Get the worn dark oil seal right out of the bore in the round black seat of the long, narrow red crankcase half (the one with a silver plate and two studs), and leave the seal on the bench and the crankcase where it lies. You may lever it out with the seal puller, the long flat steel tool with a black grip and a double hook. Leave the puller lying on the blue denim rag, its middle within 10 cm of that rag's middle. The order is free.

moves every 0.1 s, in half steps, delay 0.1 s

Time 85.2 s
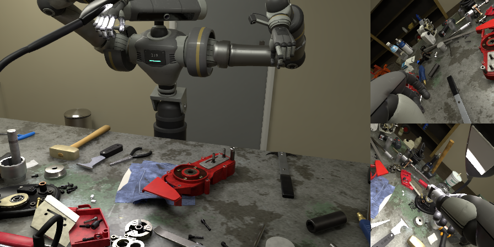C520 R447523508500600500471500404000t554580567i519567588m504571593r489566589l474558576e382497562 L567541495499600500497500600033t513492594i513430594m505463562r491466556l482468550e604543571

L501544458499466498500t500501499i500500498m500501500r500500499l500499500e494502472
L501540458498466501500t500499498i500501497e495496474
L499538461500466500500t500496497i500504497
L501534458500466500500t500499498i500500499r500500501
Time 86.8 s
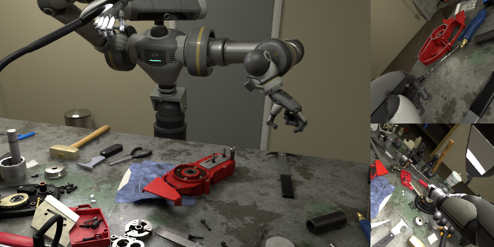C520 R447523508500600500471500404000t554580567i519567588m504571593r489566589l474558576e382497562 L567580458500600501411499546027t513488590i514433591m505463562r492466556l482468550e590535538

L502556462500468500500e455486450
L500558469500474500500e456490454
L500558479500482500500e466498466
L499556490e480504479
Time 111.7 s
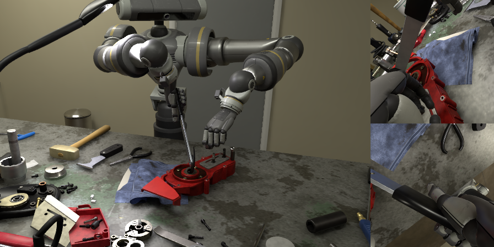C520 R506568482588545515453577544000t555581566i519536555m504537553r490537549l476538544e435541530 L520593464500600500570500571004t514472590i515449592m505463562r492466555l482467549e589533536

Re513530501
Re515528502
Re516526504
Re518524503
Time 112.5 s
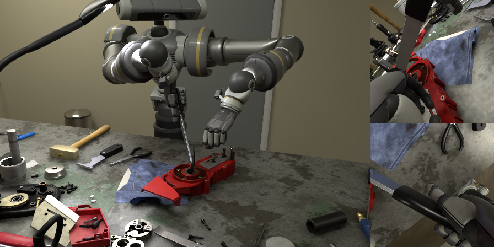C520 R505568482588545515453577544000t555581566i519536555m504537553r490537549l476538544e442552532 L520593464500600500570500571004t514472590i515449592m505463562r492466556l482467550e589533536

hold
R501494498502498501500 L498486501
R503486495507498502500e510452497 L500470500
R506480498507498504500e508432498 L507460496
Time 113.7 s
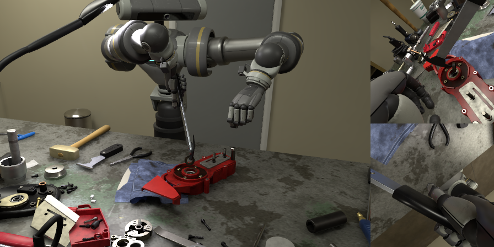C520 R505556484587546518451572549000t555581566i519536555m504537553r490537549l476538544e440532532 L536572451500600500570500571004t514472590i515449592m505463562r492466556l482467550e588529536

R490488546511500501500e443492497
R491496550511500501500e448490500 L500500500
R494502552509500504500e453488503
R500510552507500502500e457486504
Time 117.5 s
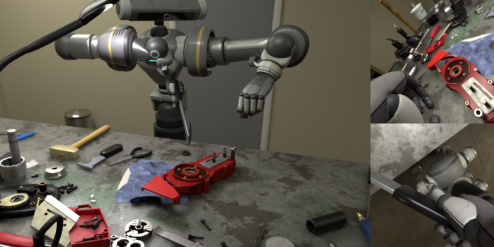C520 R505571527588546511454580538000t555581566i519536555m504537553r490537549l476538544e402532535 L542566455500600500573500568004t514472590i515449592m505463562r492466556l482467550e591530540

L528466557500514500500
L524470547502512499500
L516478535502510499500
L507488519
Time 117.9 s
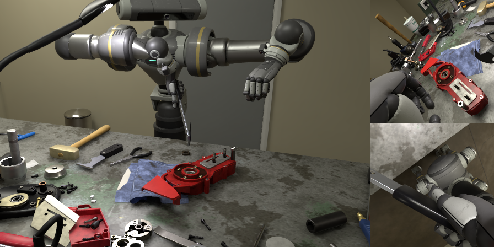C520 R505571527588546511454580538000t555581566i519536555m504537553r490537549l476538544e402532535 L548558467500600500580500560004t514472590i515449592m505463562r492466556l482467550e596534548

hold
hold
hold
R490506501492494502500 L500500500
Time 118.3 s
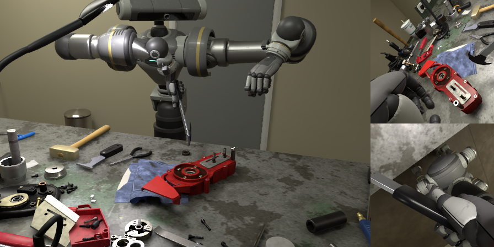C520 R505571527588546511454580538000t555581566i519536555m504537553r490537549l476538544e402532535 L549557469500600500581500558004t514472590i515449592m505463562r492466556l482467550e597535550

R479514500487486504500
R468522498481480505500
R462526496477476506500
R459528493477474508500
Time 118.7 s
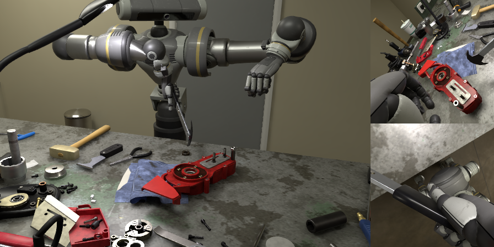C520 R500575527586549516449582527000t555581566i519536555m504537553r490537549l476538544e400532536 L549557469500600500581500558004t514472590i515449592m505463562r492466556l482467550e597535550

R459530488477474508500
R459530487475474507500
R458528485475474507500
R457526481475476509500
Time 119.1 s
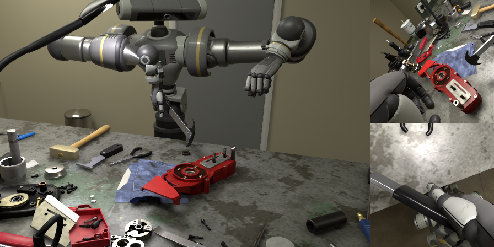C520 R491582525579556523442581501000t555581566i519536555m504537553r490537549l476538544e395533538 L549557469500600500581500558004t514472590i515449592m505463562r492466556l482467550e597535550

R458526476475474509500
R459526472475474507500
R458526470475474507500e478498512
R458526468475474507500e480498512
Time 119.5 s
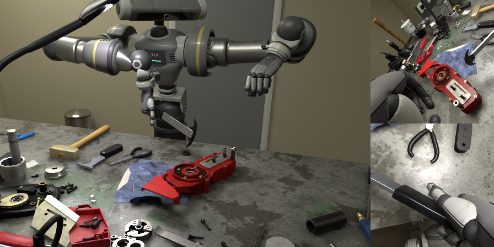C520 R480589520570566528440575472000t555581566i519536555m504537553r490537549l476538544e390533540 L549557469500600500581500558004t514472590i515449592m505463562r492466556l482467550e597535550

R461526463475474507500e480502510
R462528459477476506500e482506509
R461526457477476506500
R463522456475474507500
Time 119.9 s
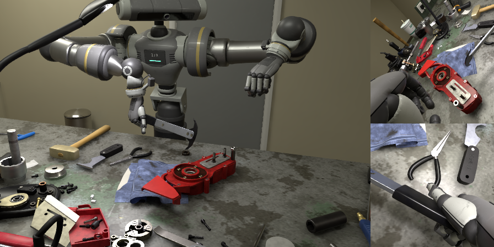C520 R471596511560575528444565448000t555581566i519536555m504537553r490537549l476538544e386534542 L549557469500600500581500558004t514472590i515449592m505463562r492466556l482467550e597535550

R464520454475474507500
R465520449475474507500
R465518448475474507500
R469516448475474507500
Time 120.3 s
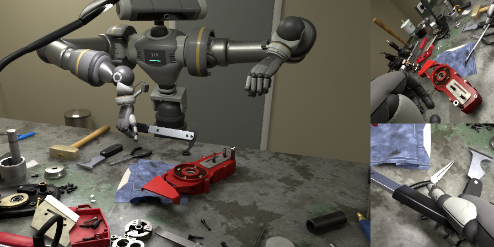C520 R463601500550583526454550427000t555581566i518535555m504537553r490537549l476538544e383536544 L549557469500600500581500558004t514472590i515449592m505463562r492466556l482467550e597535550

R473514447477476506500
R474512445476476505500l500500499
R474508443474474505500
R476506442475474507500e500504500
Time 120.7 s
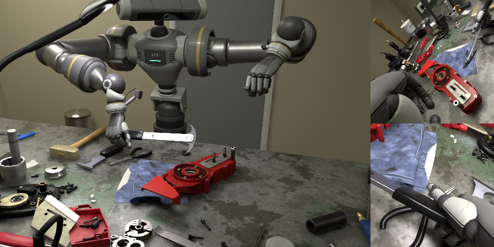C520 R456604488541589520469534411000t555581566i518535555m504537553r490537548l476538544e382539545 L549557469500600500581500558004t514472590i515449592m505463562r492466556l482467550e597535550

R480504441477474506500e503504497
R483502440476474505500l500501499e505508496
R485502440476474505500
R488500441474474505500
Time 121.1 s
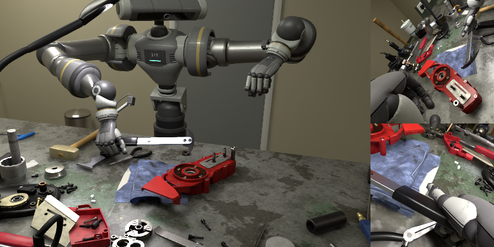C520 R452606476534593512484519403000t555581566i518535556m504537553r490537548l476538544e382540544 L549557469500600500581500558004t514472590i515449592m505463562r492466556l482467550e597535550

R490500443474476505500
R492502442477476506500
R495504443477474506500
R497504445476474505500
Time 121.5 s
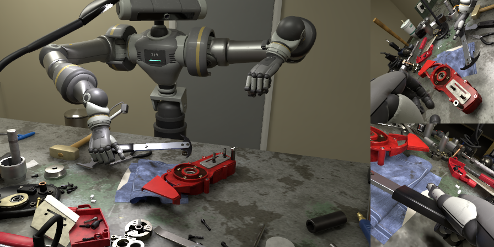C520 R449606461526596500506498400000t555581566i518535556m504537553r490537548l476538544e385543542 L549557469500600500581500558004t514472590i515449592m505463562r492466556l482467550e597535550

R500502446476474505500
R504502447477474506500
R504500449479476506500
R503500460480480503500
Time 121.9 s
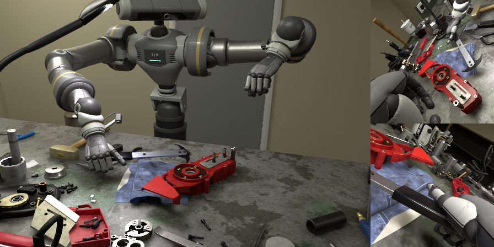C520 R449607449523597488527482405000t555581566i518535556m504537553r490537548l476538544e391547539 L549557469500600500581500558004t514472590i515449592m505463562r492466556l482467550e597535550

R502498470484484502500
R502498485
hold
hold
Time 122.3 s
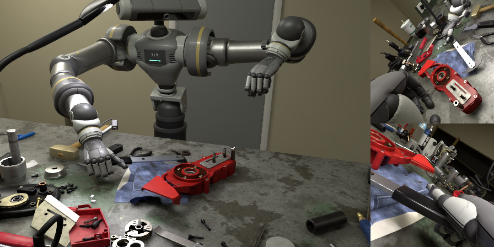C520 R450607443522596481536474410000t555581566i518535556m504537553r490537548l476538544e395551538 L549557469500600500581500558004t514472590i515449592m505463562r492466556l482467550e597535550

hold
R498500501501500498500
R500504500
R500506500501498498500
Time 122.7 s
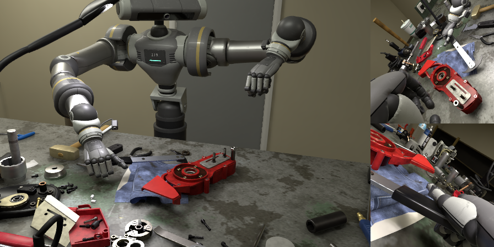C520 R450608443523596482536474410000t555581566i518535556m504537553r490537548l476538544e395552538 L549557469500600500581500558004t514472590i515449592m505463562r492466556l482467550e597535550

R502508501
R500508500
R500508500501498498500
R501508502
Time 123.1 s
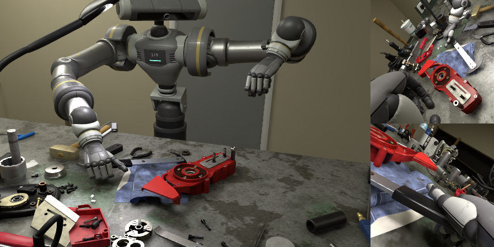C520 R450610443524596482536474411000t555581566i518535556m504537553r490537548l476538544e395554538 L549557469500600500581500558004t514472590i515449592m505463562r492466556l482467550e597535550

R501510502
R502508499501500498500
R502506499
R501506502
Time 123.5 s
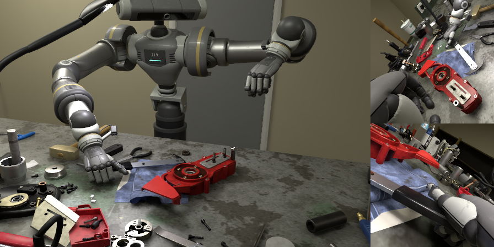C520 R450612443525595483537475411000t555581566i518535556m504537553r490537548l476538544e396556538 L549557469500600500581500558004t514472590i515449592m505463562r492466556l482467550e597535550

R501506502e501516502
R498508501e501518504
R496508501e501516502
R496508501i500501495e501514502
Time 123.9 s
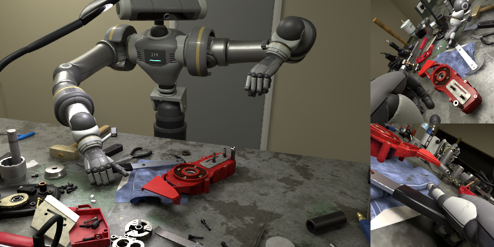C520 R450613443526595483537474411000t555581566i518535555m504537553r490536549l476538544e396559539 L549557469500600500581500558004t514472590i515449592m505463562r492466556l482467550e597535550

R500498500500500500500e500498500
hold
hold
hold
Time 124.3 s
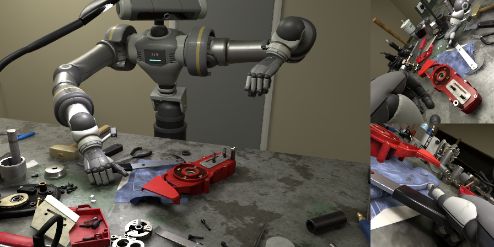C520 R450613443526595483536474411000t555581566i518535555m504537553r490536548l476538544e396560539 L549557469500600500581500558004t514472590i515449592m505463562r492466556l482467550e597535550

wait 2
R500496500
Ri500501503m500500503r500500504l500499504
R500496500i500510521m500507524r500505524l500502520
R500494500t499500501i501525530m500526538r499524538l499515531
R500494500i501529527m500534535r499526534l498521528
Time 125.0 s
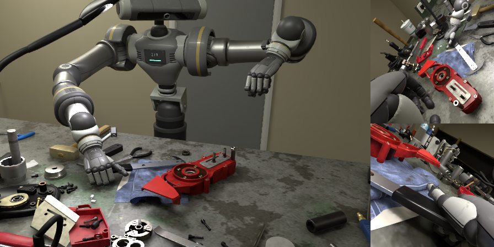C520 R450613443526595483537474411000t555581566i518535557m504537554r490536550l476537545e396559539 L549557469500600500581500558004t514472590i515449592m505463562r492466556l482467550e597535550

R501504502i501528515m499537523r499525519l499519515
R500508500i501519506m500528509r499512506l497512505
R500508500i501516501m500521505r499512504l499504501
R502508499i500504500m500514503r499510503l499501500
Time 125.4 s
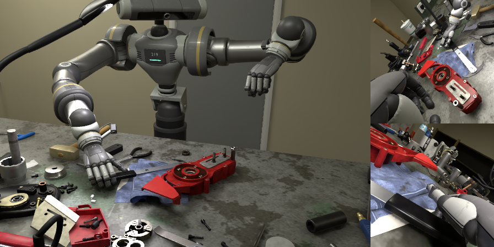C520 R450610443526595482536473411000t554581567i519568589m504572592r489561587l474557576e396558539 L549557469500600500581500558004t514472590i515449592m505463562r492466556l482467550e597534550

R504506499i500496498m500506501r499510503
R502506499i500492499m500497500
R499504498m500488499e503492497
R501504498i500498500m500487499r500501502e503494497
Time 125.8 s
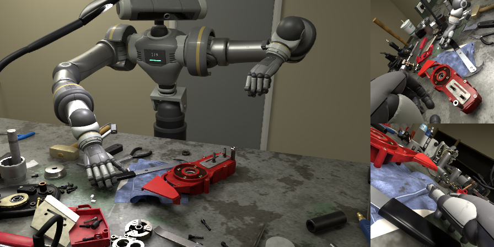C520 R450610442526595482536473411000t554581567i520570588m504584595r488570589l473558576e396558539 L549557469500600500581500558004t514472590i515449592m505463562r492466556l482467550e597535550

R501502498m500489499r500499501e504504499
R502502499m500492499r501497500e502508501
Rm500494499r501496500e502508501
R502502499500502500500
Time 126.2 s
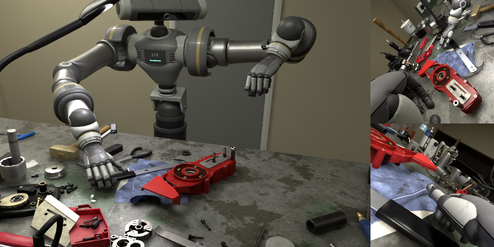C520 R450610442526595483536474411000t554581567i520568588m504572593r488571590l473558576e397558538 L549557469500600500581500558004t514472590i515449592m505463562r492466556l482467550e597535550

R501500498r500496499
R501498498e505490496
R499498496m500501500r500497499
R499496496m500502501
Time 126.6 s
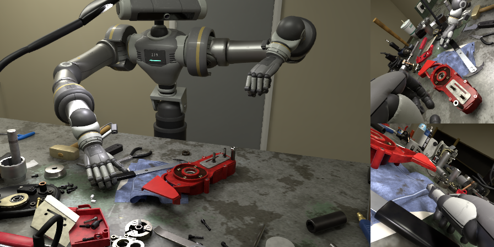C520 R451610441526595482536474410000t554581567i520568588m504567592r489567589l473558576e397557538 L549557469500600500581500558004t514472590i515449592m505463562r492466556l482467550e597535550

R501498498m500503501
R501496498501502502500
R499496498
R499488498500500500500r500501500
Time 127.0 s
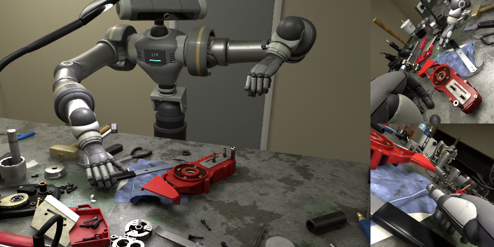C520 R451609441525595483535474410000t554581567i520568588m504570593r489565589l473558576e398556537 L549557469500600500581500558004t514472590i515449592m505463562r492466556l482467550e597535550

R499482498
R501470498
R502460499
R497442505
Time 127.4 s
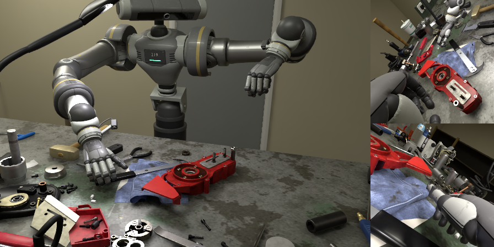C520 R451605440525595482535474410000t554581567i520568588m504570593r489566589l473558576e397554537 L549557469500600500581500558004t514472590i515449592m505463562r492466556l482467550e597535550

R493426512
R492424515
R494438514
R496466507
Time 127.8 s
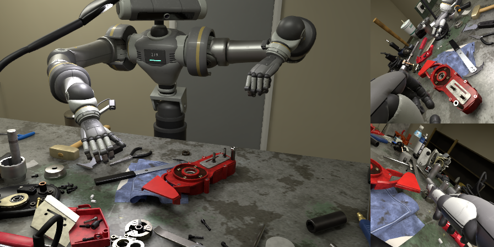C520 R450590442525595482535474410000t554581567i520568588m504570593r489566589l473558576e393545539 L549557469500600500581500558004t514472590i515449592m505463562r492466556l482467550e597535550

R499488502
R500500500
hold
hold
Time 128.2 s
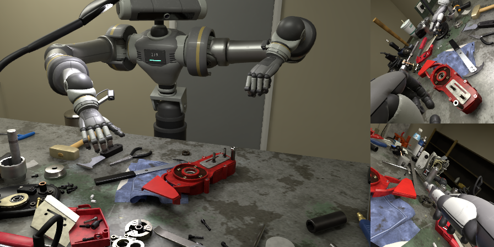C520 R449586443525595482535474410000t554581567i520568588m504570593r489566589l473558576e391542539 L549557469500600500581500558004t514472590i515449592m505463562r492466556l482467550e597535550

hold
R500502500
hold
R500502500
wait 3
Lt500504500i499496500
Lt500507500i499493500
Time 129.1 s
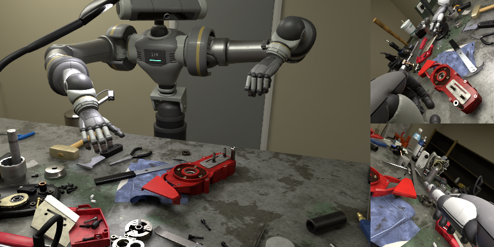C520 R449586443525595482535474410000t554581567i520568588m504570593r489566589l473558576e391542539 L549557469500600500581500558004t514472590i515449592m505463562r492466556l482467550e597535550

Lt500510501i499490500
Lt499511501i499489500
Lt499512501i499489499
Lt499511502i499489502
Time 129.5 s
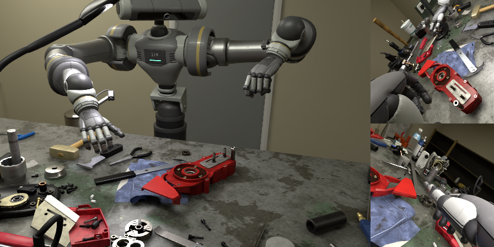C520 R449586443525595483535474410000t554581567i520568588m504570593r489566589l473558576e391542539 L549557469500600500581500558020t514483591i514438592m505463562r492466556l482467550e597535550

Lt499508502
hold
hold
Lt500501500
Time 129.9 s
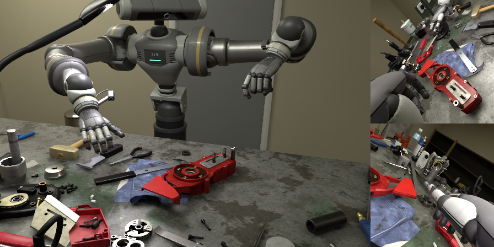C520 R449586443525595483535474410000t554581567i520568588m504570593r489566589l473558576e391542539 L549557469500600500581500558034t513492593i513429594m505463562r492466556l482467550e597535550

hold
hold
hold
hold
